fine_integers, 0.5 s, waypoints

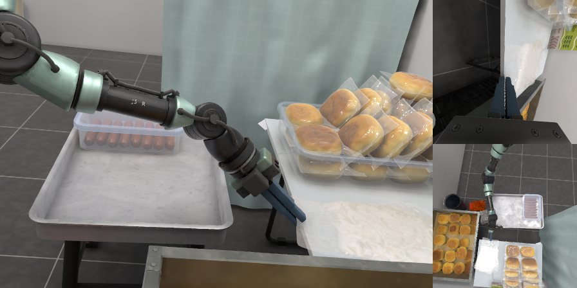R 638 -88 413, 75 -8 -66, 65 -7 75, 2. Camera 425 -703 845, 8 90 -44, 99 -3 11
63826,-8781,41318,17876,16140,7323,161

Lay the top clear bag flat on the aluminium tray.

61136,-8573,61021,17861,16132,7340,16
